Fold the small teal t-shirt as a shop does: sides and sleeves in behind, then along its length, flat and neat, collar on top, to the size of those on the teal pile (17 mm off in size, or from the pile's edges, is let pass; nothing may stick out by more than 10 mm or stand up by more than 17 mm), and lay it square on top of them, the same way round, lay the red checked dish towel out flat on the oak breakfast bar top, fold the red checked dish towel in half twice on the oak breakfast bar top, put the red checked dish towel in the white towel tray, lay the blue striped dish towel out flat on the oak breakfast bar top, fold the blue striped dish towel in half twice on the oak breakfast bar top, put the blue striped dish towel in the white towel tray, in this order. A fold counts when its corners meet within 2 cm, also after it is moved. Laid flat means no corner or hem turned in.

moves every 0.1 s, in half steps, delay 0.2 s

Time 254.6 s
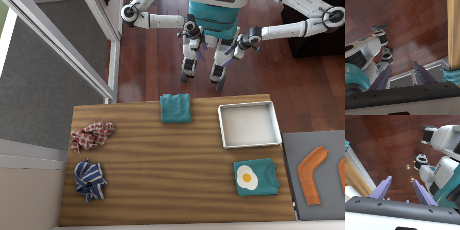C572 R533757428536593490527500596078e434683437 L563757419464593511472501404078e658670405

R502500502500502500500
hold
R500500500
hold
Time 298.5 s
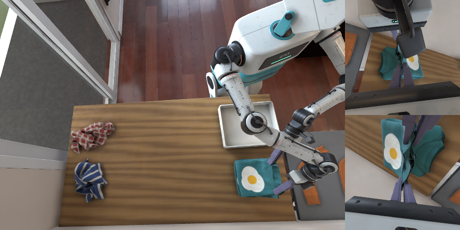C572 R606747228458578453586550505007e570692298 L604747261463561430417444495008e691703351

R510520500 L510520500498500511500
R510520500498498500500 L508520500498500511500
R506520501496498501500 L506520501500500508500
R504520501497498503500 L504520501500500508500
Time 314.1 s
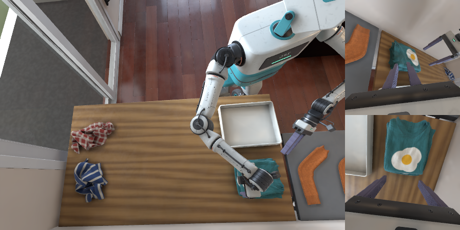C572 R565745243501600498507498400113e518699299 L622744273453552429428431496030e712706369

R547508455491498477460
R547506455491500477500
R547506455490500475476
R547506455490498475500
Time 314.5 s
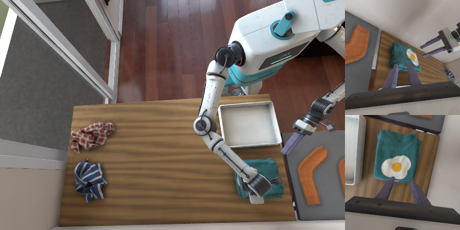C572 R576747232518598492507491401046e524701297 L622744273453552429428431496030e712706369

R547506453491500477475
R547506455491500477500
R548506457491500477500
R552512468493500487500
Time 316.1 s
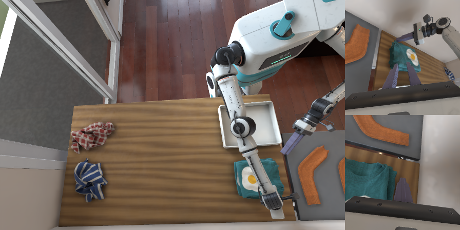C572 R613767214543589483504479402000e560699297 L622744273453552429428431496030e712706369

R497500521
R498500521
R498500517
R488500492
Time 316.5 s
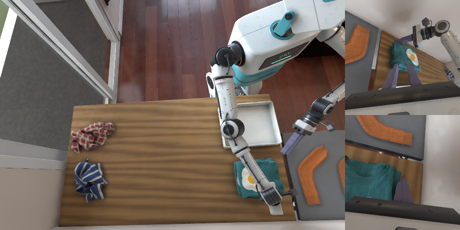C572 R612768218542589482504479402000e549708297 L622744273453552429428431496030e712706369

R480500466
R470498466
R457498483
R447500491
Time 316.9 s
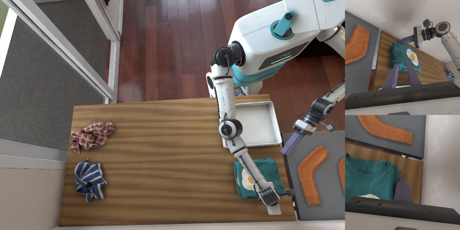C572 R609768215543589483504480402000e553703296 L622744273453552429428431496030e712706369

R448500495
R464500502
R484500510e460514505
R496502517
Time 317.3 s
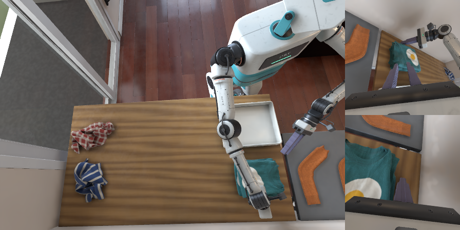C572 R599767213543589483504479402000e547705296 L621744273453552429428431496030e712706369

R497500521
R497500521
R496500519
R497498503
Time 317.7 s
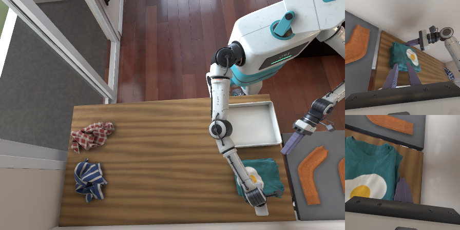C572 R597767216542589483504479402000e539709297 L622744273453552429428431496030e712706369

R495492479
R488478476
R480460492
R470452503
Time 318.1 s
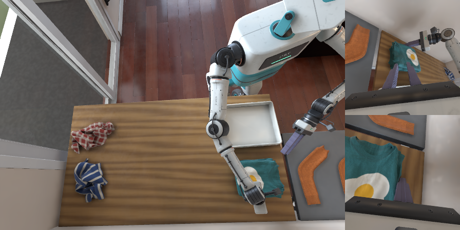C572 R596767216543589483504479402000e538709297 L622744273453552429428431496030e712706369

R469452507
R471452508
R473452508
R481464506
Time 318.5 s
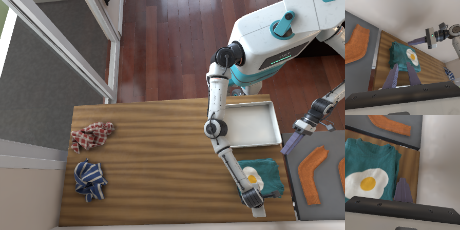C572 R590757216543589483504479402000e533706297 L621744274453552429428431496030e712706369

hold
R498498500
hold
hold
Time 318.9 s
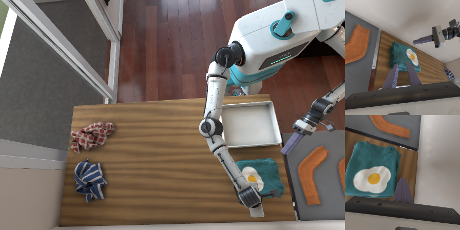C572 R586750217543589483504479402000e528704297 L622744274453552429428431496030e712706369

R498516490498500498500
R497540478494500499500
R500550480494500499500
R500546492
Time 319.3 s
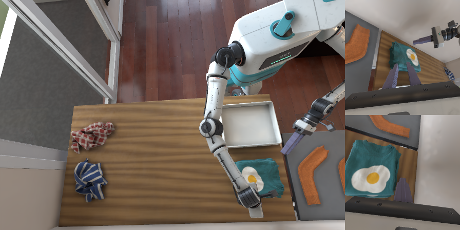C572 R586752216543588482504478403000e529704297 L622744274453552429428431496030e712706369

R500542500
R500540502
R499530506
R499512513
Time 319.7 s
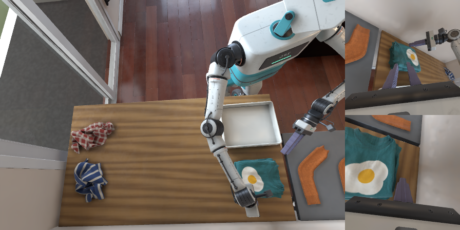C572 R586763214543588480504476403000e530709298 L622744273453552429428431496030e712706369

R498500517
R500498518e475504506
R500500518
R500498516
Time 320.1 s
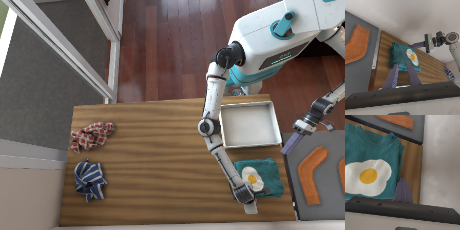C572 R586765217543588479504476403000e528711300 L622744274453552429428431496030e712706369

R510500500
R528502471
R542504468
R548502485
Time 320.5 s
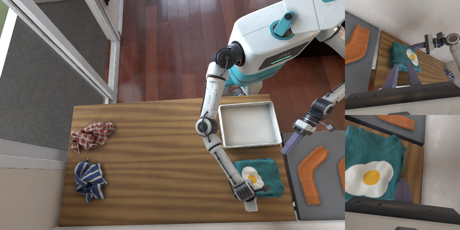C572 R588765217543588480503476403000e529710299 L621743274453552429428431496030e712706369

R549500497
R549500501
R536502506
R515500513
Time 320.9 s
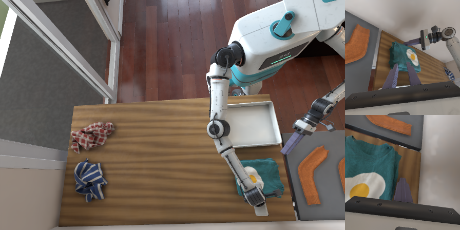C572 R598765215543588480504476403000e537709297 L622744274453552429428431496030e712706369

R502500518
R498500521
R498498519
R498500519
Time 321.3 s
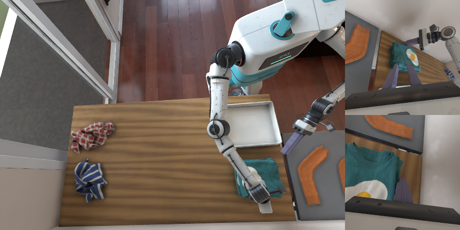C572 R601765218543588480504476403000e538710298 L621744274453552429428431496030e712706369

R508502498
R526502468
R541504464
R546504484
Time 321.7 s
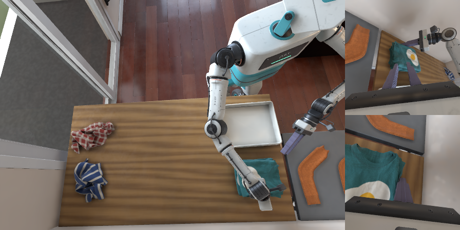C572 R602766219543588480503476403000e535712298 L621744274453552429428431496030e712706369

R546504496
R547504500
R536502506
R515500513
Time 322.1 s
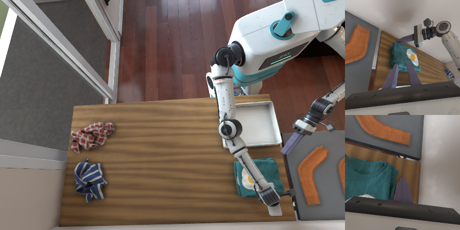C572 R614767215543588480504476403000e552706297 L622744273453552429428431496030e712706369

R500500518
R497500521
R498500521
R498500521
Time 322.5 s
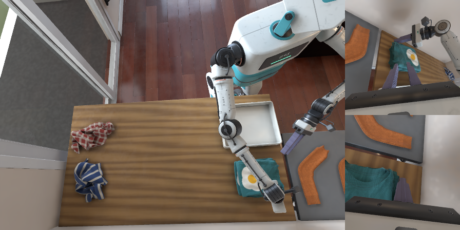C572 R616766219543588479503476403000e548709297 L621744273453552429428431496030e712706369

R498492509
R499482486
R500466484
R502452502
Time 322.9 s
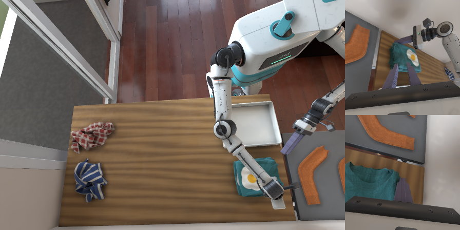C572 R615765220543588479503476403000e546710297 L622744273453552429428431496030e712706369

R501444514e480480492
R504444518
R510460537508500500500
R519484567519500502500
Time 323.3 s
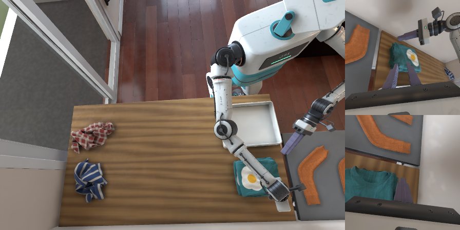C572 R616755221543588479503476403000e545706296 L622743273453552429428431496030e712706369

R518508562519500502500
R511526530
R506536509
R506538501
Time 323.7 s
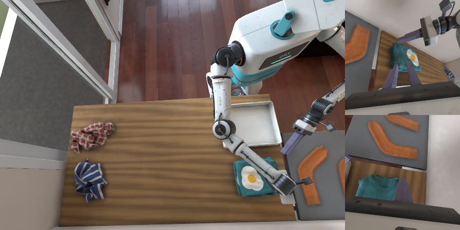C572 R619754232542590489503486401000e543707297 L622744274453552429428431496030e712706369

R504528501
hold
R500502500
hold
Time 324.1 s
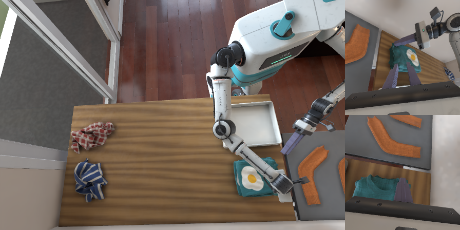C572 R620759233542590489504486401000e544710297 L622744273453552429428431496030e712706369

hold
R502510500
R504522499
R504526499
R503526497
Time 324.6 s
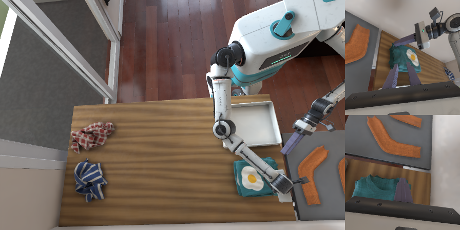C572 R620760233543590489504486401000e544710297 L622744274453552429428431496030e712706369

R502526498
R500524500
R500510498
R498492498
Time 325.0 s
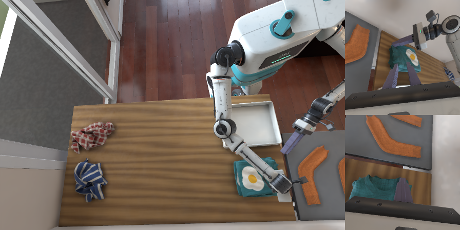C572 R621761232543589488504485401000e545710298 L621743274453552429428431496030e711706369

R498478498
R493464497
R472460494
R451460490
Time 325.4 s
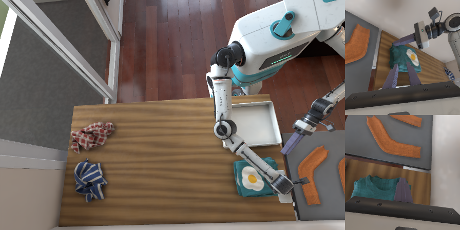C572 R620758232542590489504486401000e544709297 L622744273453552429428431496030e712706369

R443462490
R443462492
R443464492
R447466491
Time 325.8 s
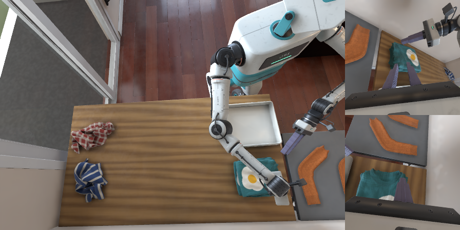C572 R610749230543590489503486401000e536706296 L622743273453552429428431496030e712706369

R468478495
R489492498
hold
hold
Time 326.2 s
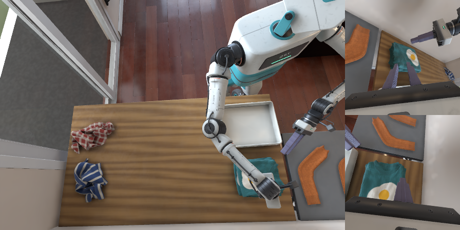C572 R601743229543590489503486401000e532704296 L622744273453552429428431496030e712706369

R489498507 L490508502509508496494
R478496513498500502510 L484516503519514492488
R472494514499500504507 L480516504523516491500
R474494514499500504508e470494505 L481518506523518491482
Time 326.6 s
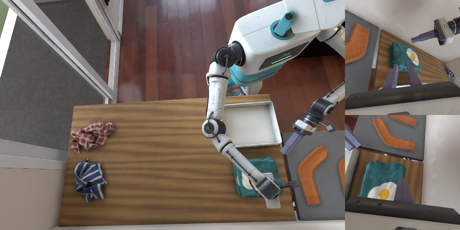C572 R599743230542590489504486401000e529705297 L621745274452557433426432496030e710700365

R474494514499502504500e470494505 L483518506521518491500
R472492514499502504500 L483518506521516491496
R472494514499500504505 L481518506523516491500
R474494514499500504505 L481518506522518489494
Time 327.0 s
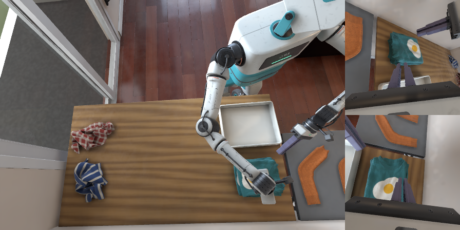C572 R594742233539591487503485401004e524704298 L617748275449568448422438495012e707694360

R474494514499500504500 L480518504522518489500
R474492514501500504500 L480518504521516491500
R472492514501500504500 L482530502516512497500
R474494514499500504504 L485544499512510499500e463520480
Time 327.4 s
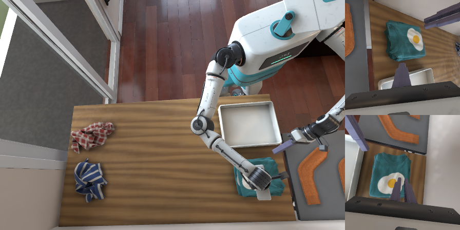C572 R588740236536592486503483401011e518704300 L613752276449580468416445496000e698692353

R474494514499502504500 L487550495512508499500e462524484
R474492514499502504500 L488546492510506500500e462526486
R472492514499500504500 L492528490e473516490
R474494514499500504504 L499508486502500500500
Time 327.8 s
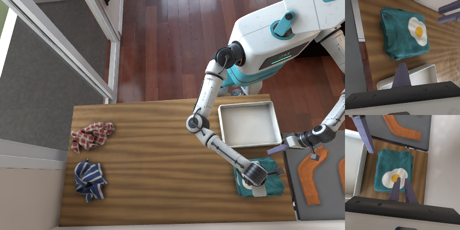C572 R582738239533593485503483402015e513704302 L609761276448584481415447497000e689696348

R474492514 L501500485
R474492514499500504500 L501500485
R474494514499500504500 L500500484
R474494514499500504505 L501498487
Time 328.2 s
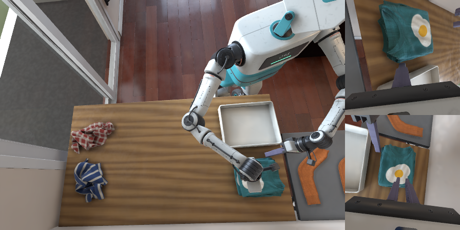C572 R576736243530594483503482402019e507703304 L608764273448584485415447497000e683699346

R472494514499500504500 L502494508
R472492514499502504500 L503486524498500500500
R474492514499502504500 L510466525492496500500
R474494514499500504504 L514446517487492499500
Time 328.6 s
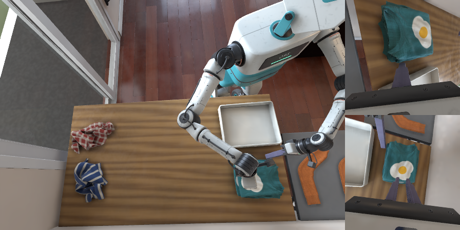C572 R570735246527595482504481402024e504702306 L608764272448584485415447497000e683698346

R474494514499500504500 L515438513485490499500e550456522
R474492514 L513440513486490501500e544456521
R474492514501500504500 L515440513486492501500
R476494513499500504500 L515444511485492499500
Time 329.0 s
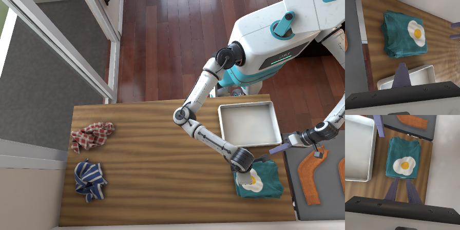C572 R565734249524595481503479402028e499701309 L611754276450583474415447497000e694692350

R485496507 L508464508
R495500503500500502503
hold
hold
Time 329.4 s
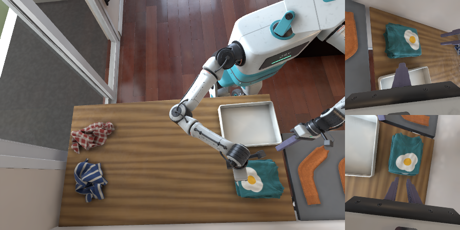C572 R560732252522596480504479402028e495699311 L614742279452580464415447497000e701684355

hold
hold
hold
R526508480499500496494 L498506498
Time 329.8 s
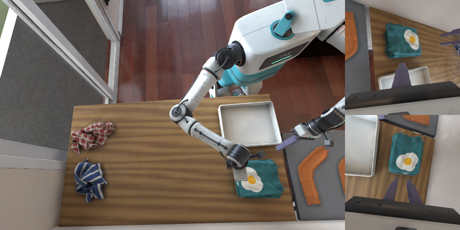C572 R560732251521596481504479402031e496699311 L614742279452580464415447497000e701685355

R553518462498498490489 L497512497502502500500
R564524455500498490500 L497514497504502501500
R562524455500498490488 L495512497504502501500
R562522457498498490500 L495512497504502501500
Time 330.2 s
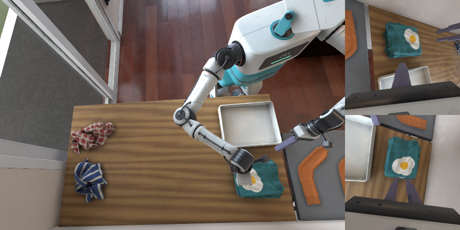C572 R567735246526595480504479402020e500701308 L613744278451580466415447497000e700685354

R562522455498498490495 L495514497504502499500
R562522455498498490500 L496514499504502499500
R562522455496498491497 L498512498504502499500
R562522455496498491500 L495512497502504502500
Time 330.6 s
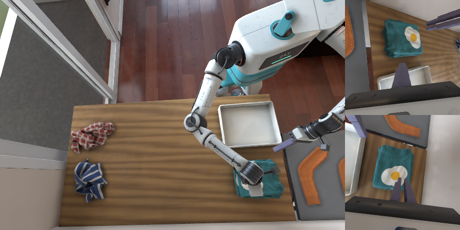C572 R581740236533592481504479402010e512704303 L612747278451581469415447496000e698687353

R562522455498498490495 L495514497502504502500
R562522455498498490500 L495514497504502499500
R560522458498500490500 L495514497504502499500
R557528461 L493522495508504500500
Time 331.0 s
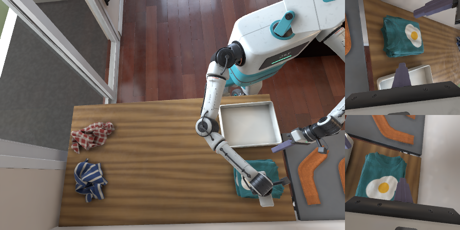C572 R595745226540590481504477403000e525706298 L611750277450582472415447497000e696690352

R553536462498500498500 L492530492511506502500
R552538460 L492534490511506502500
R549538464 L492532490510506500500
R531542481 L492530493
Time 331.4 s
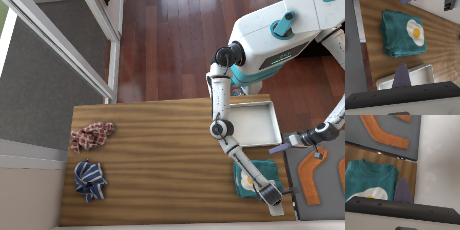C572 R607752217543588481504477403000e540704296 L610755276448583480415447497000e691693349

R511546493 L497528497
R502548500 L499528496500500500500
R503544503 L499524494e488506494
R502526508 L499514494
